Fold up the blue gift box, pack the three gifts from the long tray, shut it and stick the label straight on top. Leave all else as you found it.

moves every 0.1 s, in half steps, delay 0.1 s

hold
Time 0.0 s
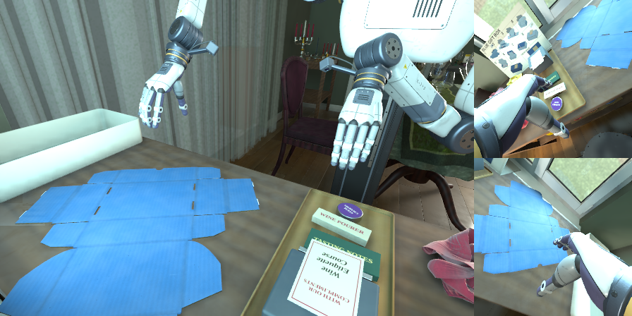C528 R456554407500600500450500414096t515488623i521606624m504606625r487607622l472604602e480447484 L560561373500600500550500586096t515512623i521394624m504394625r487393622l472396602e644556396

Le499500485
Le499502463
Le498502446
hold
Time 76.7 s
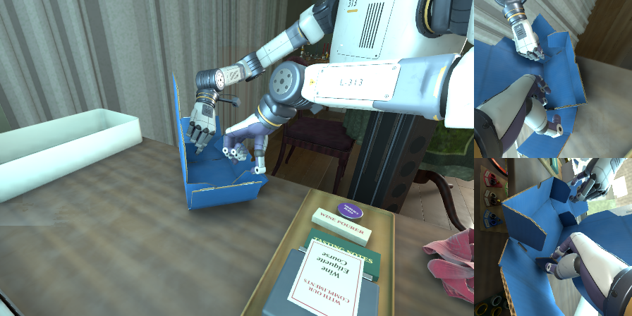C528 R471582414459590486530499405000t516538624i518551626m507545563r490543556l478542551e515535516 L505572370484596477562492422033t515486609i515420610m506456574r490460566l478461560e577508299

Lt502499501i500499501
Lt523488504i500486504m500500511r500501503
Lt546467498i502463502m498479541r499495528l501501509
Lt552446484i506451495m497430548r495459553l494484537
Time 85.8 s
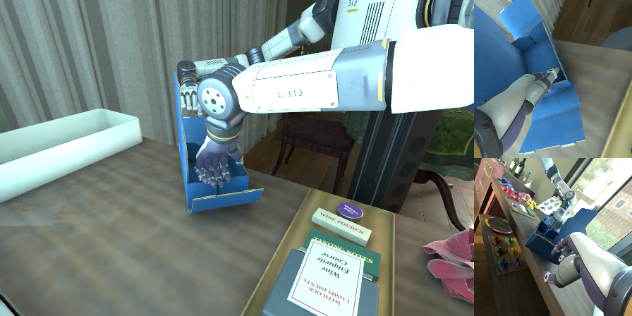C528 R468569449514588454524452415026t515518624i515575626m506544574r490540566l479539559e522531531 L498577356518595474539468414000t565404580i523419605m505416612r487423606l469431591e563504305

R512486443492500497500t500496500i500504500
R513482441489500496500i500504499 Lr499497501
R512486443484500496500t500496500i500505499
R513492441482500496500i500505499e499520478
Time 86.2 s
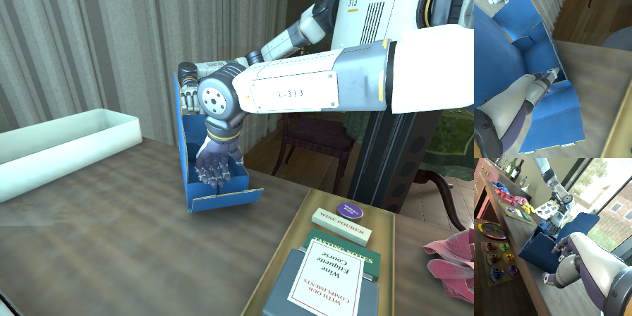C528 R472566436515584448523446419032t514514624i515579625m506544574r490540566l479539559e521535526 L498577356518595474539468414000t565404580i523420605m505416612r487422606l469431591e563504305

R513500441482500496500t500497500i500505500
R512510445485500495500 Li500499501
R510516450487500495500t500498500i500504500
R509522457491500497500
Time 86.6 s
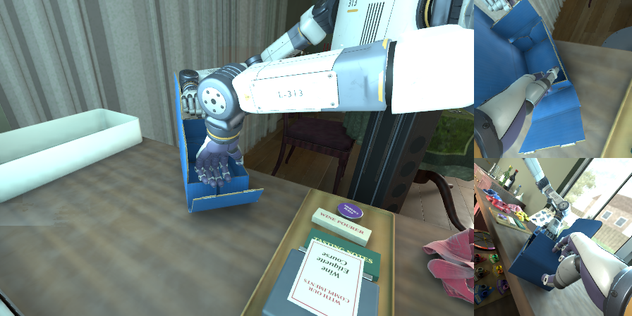C528 R475566426518578440521437425036t514512624i515583625m506544574r490540566l479539559e521539522 L498577356518595474539468414000t565404580i523420605m505416612r487422606l469431591e563504305

R508524460t501502500i500500501
R507524462506502502500t501508499i501492500 Lr498498500
R507522462519500505500t501517498i501483499m500500497r500500497l500500498
R505518468531500509500t502526495i503473495
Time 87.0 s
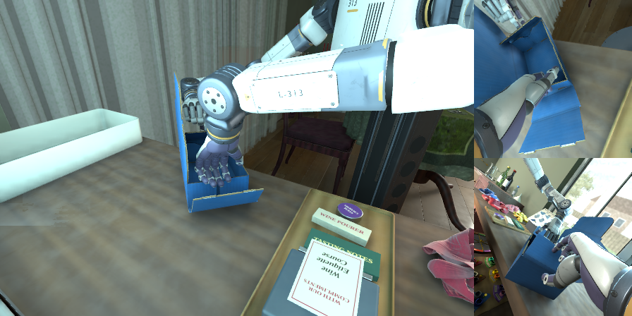C528 R477570418518577439521437425031t515516624i515581625m506544574r490540566l479539559e522543517 L498577356518595474539468414000t565404580i523420605m505416612r487422606l469431591e563504305

R503516475537500509500t502528493i503470493m500500497r500500497l501500497
R502518484541500511500t499492502i499506501m500500503r500500502l500500502e466460500
R502518484541500511500m500499503r500500502l500500502 Lr499498501
R503520486541500511500t499482503i497521504m500500503 Li500498501
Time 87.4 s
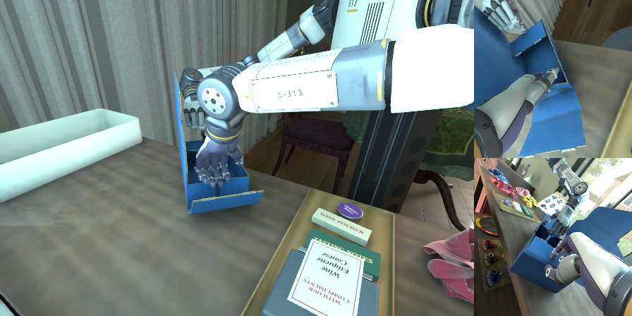C528 R478574415510593464525463411018t515524624i516569624m506544573r490540565l479539559e514535515 L498577356518595473539468414000t565404580i523420605m505416612r486421605l469431591e563504305

R500520489541500511500t500496501i498510502m500500501r500500501 Lr500499502
R498518493541500511500t500503500
R498516493541500511500t500506500i500497500
R499516496537500509500t500507499i501495499
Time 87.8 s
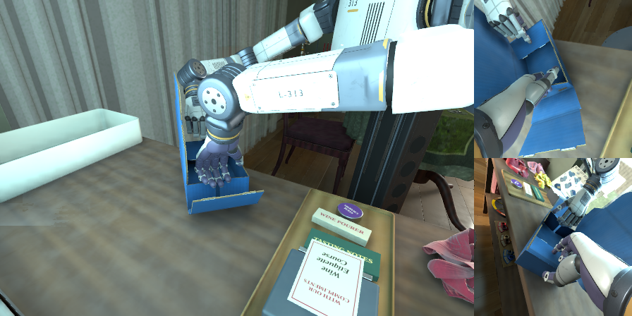C528 R478576414504599487527487405026t515520625i514579626m506544574r490540566l479540559e509531512 L498577356518595473539468414000t565404580i523419605m505416612r486422606l469431591e563504305

R499518497531500507500t501510498i502491498m500500498r500501499l500500499
R499520497530500507500i501492498m500500497r500501498l500500498
R498520499528500506500i501493499 Lr500498501
R499518497527500508500t500503500m500500498r500500498 Li501499501
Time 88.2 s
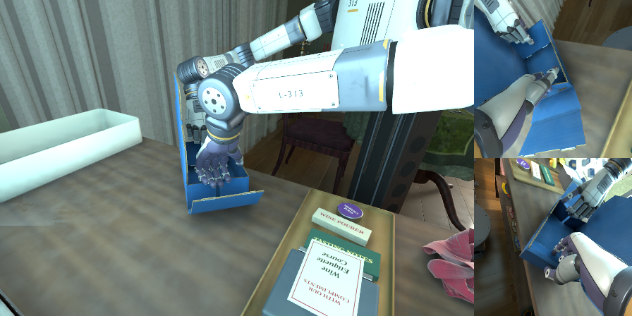C528 R478579415498600509527510404014t516529623i515572624m506544572r490541564l478540558e505527506 L498577356518595473539468414000t565404580i523419605m505416612r486422606l469431591e563504305

R498518499525500507500t500503500
R498514499518498504500i501497500
R497510503t500503499i500497500
R496506505t500503499i500497500 Li500499501r500499501
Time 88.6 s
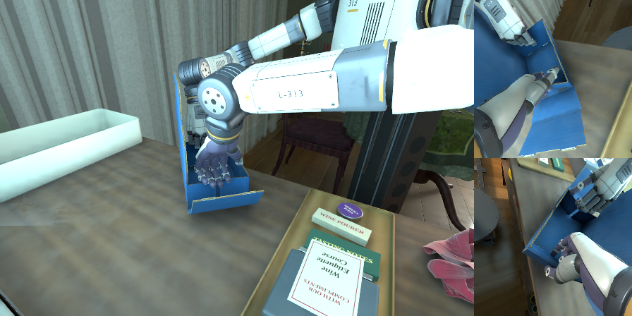C528 R478582415494597523527524407010t516531623i516569624m506544571r490540563l478540557e502525501 L498577356518595474540468414000t565404580i523419605m505416612r487422606l469431591e563504305

R495504507t500503500i500497500
R495502507
R495500507t500502500i500497500 L504516495
R495500509t500503500i500496500
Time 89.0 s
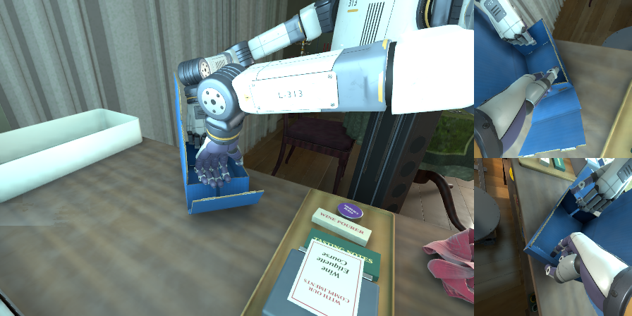C528 R478582416494597523527524407007t516533623i516568625m506544571r490540563l478540557e502525501 L498577356518595474540468414000t565404580i523420605m505416612r487422606l469431591e563504305

R495500509i500495499
R495500509
R495498507t500503499i501493499 Lr499499500
R495498507 Lr498499500
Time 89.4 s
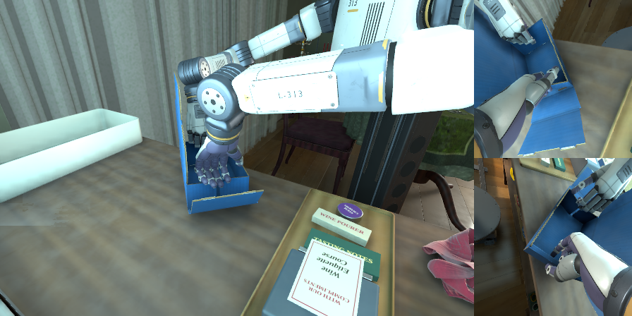C528 R478581417494597523527524407006t516535623i515569625m506544571r490540563l478540557e502524502 L498577356519595474539468414000t565404580i523419605m505416612r488422606l469431591e563504305

R496498505
R496498505i501492498
R495498502
R495498502 Lr498498501
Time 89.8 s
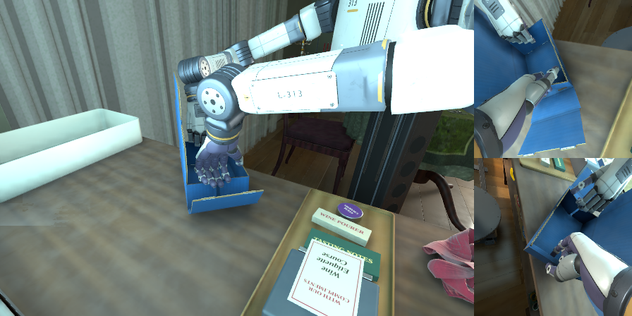C528 R478581417494597523527524407004t516537623i516568625m506544570r490540563l478540557e502524502 L498577356519595474539468414000t565404580i523419605m505416612r487422606l469431591e563504305

R495498502i500494499
hold
R497498501
hold
Li501500502
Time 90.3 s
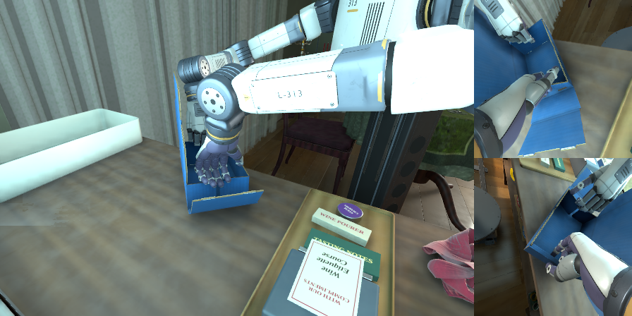C528 R478580417494597523527524407003t516537622i515568625m506544570r490540563l478540557e502524502 L498577356519595474539468414000t565404580i523419605m505416612r487422606l469431591e563504305

R496500501
hold
hold
hold
Li502499501
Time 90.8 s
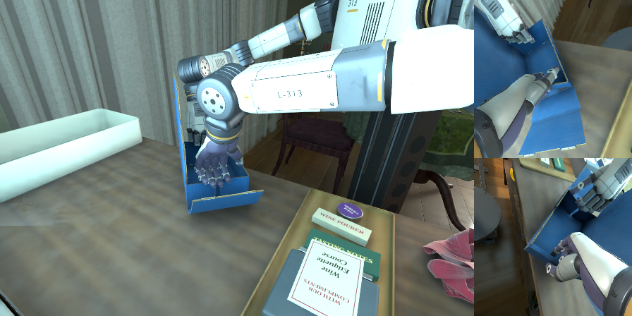C528 R478580417494597523527524407003t516537622i515568625m506544570r490540563l478540557e502524502 L498577356519595474539468414000t565404580i523420605m505416612r487422606l469431591e563504305

hold
Lr498499501
Li501498501
Rt500501500
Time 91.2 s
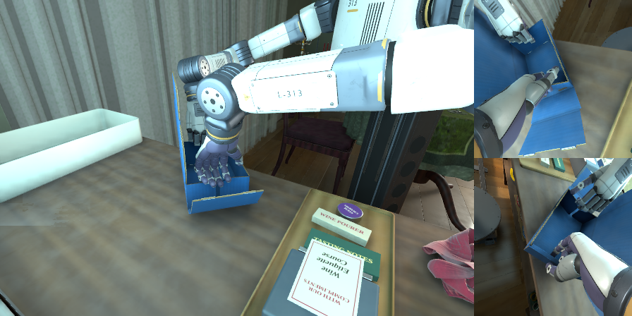C528 R478580417494597523527524407003t516537622i515568625m506544570r490540563l478540557e502524502 L498577356519595474539468414000t565404580i524420605m505416612r487422606l469431591e563504305

R497500497503502499500t499500500
R500500487508502501500t499495501i500497499m500500502r500500501l501500501
R501502481510502502500t499490502i500501500r500500502l500500502e488488474
R501506481506500502500t500489501i500502500m500500502
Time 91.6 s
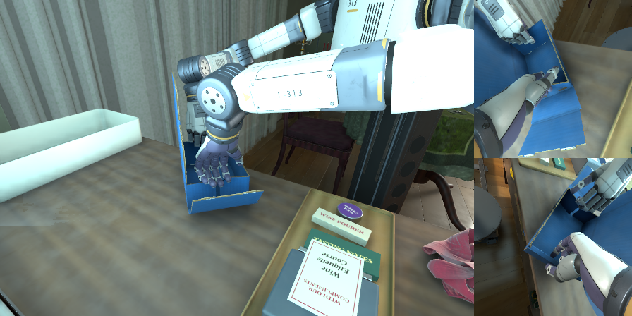C528 R478580416494596527526528407006t515534623i515567625m506543571r490540563l479539558e502524501 L498577356519595474539468414000t565404580i524419605m505416612r486422606l469431591e563504305

R500510487t500492501i500503501m500500502r500500502 Li500499501
R501512492t500494500m500500502
R499512496
R499510497t500498500 Li500500501
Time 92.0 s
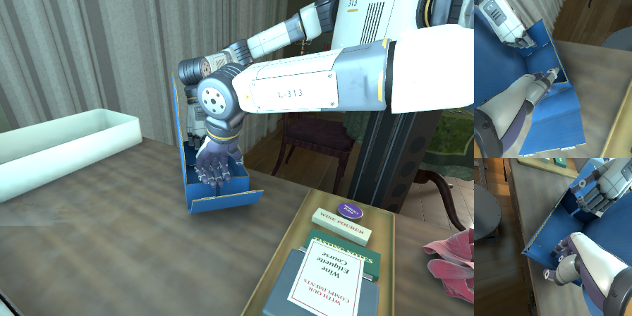C528 R478581414493596528526529408019t515523625i515570626m507543574r490540566l478539559e501523498 L498577356518595474539468414000t565404580i523419605m505416612r486422606l469431591e563504305

R498508499498500499500t500506500 Lr499498501
R497504503494500498500t500506500
R495502507491500497500t500505499i500494499
R495500507t502517495i503479494m500500498r500500498l501500499
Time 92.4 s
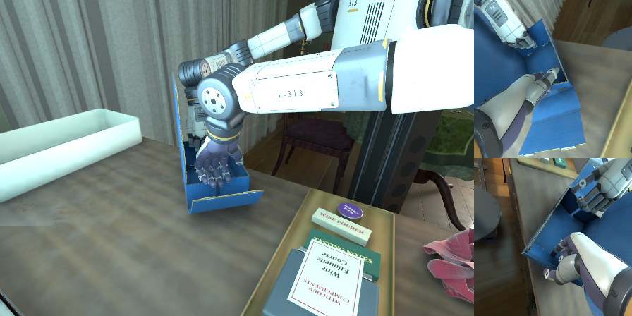C528 R478582414494596526526526407017t515525625i515570626m507543574r490540566l478540559e501524498 L498577356518595474539468414000t565404580i523420605m505416612r486422606l469431591e563504305

R495500507t503530489i505466486m500500497r500500497l501500497
R496500505t503533485i506465483m500500497 Li501498501r500498501
R497498501t503531485i503477488m500500497r500500497
R497498501i503479490m500500497r500500497l500500498
